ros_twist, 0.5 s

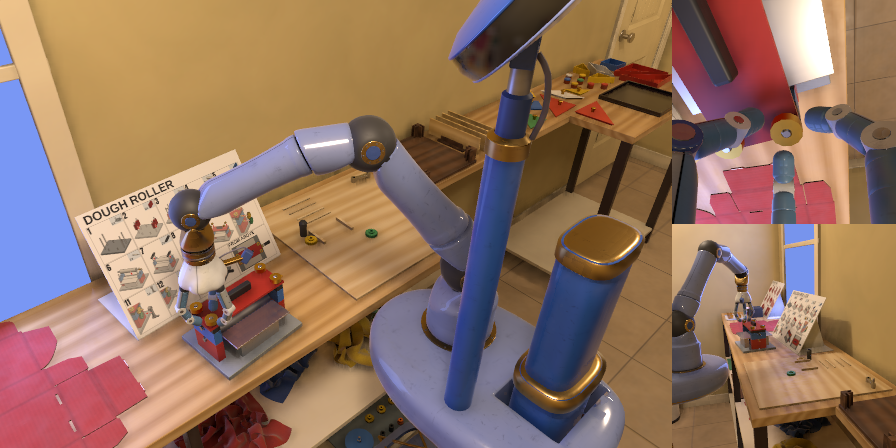R 357 424 138, 1 0 -100, -75 66 0, 35, tips 0 -26 146, 23 13 147, -22 12 146. Base. Camera -398 739 909, 62 -53 -58, -65 -76 -1

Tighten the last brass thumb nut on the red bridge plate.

twist: {linear: {x: 0.000, y: 0.002, z: 0.000}, angular: {x: -0.01, y: -0.01, z: 2.10}}
gripper: {position: 0.035}
thumb: {thumb_x: 0.000, thumb_y: 0.000, thumb_z: 0.000}
index: {index_x: 0.000, index_y: 0.000, index_z: 0.000}
middle: {middle_x: 0.000, middle_y: 0.000, middle_z: 0.000}
cmd_vel: {linear: {x: 0.000, y: 0.000}, angular: {z: 0.000}}
